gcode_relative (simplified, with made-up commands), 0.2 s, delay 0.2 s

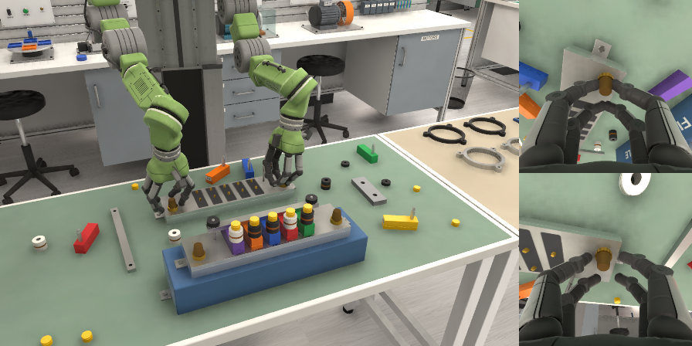R 496 -69 47, -20 -8 -98, 38 -92 -1, 37, tips 18 -26 146, 18 27 147, -18 22 146, -18 -15 145. L 464 219 50, 11 -19 -98, 86 51 -1, 13, tips 19 14 144, 18 -15 144, -18 -5 145, -18 4 144. Base. Camera 1433 -18 680, -84 16 -52, 19 98 0

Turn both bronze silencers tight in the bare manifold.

T1 G91 G1 X0.0 Y0.0 Z0.0 A0.0 B0.0 C0.0 S0.0
T1 M100 (thumb) -0.1 12.0 -4.3
T1 M100 (index) 0.0 -15.5 -6.9
T1 M100 (middle) 0.0 -14.3 -6.2
T1 M100 (ring) 0.0 14.2 -7.2
T2 G91 G1 X0.0 Y0.0 Z0.0 A0.0 B0.0 C0.0 S0.0
